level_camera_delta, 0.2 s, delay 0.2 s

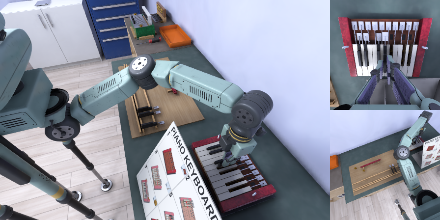R 188 544 274, 0 100 0, 29 0 -96, 8. Base. Camera 641, -3 73 68, 100 4 0

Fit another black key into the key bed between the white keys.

R500503500500500500492 B500500500
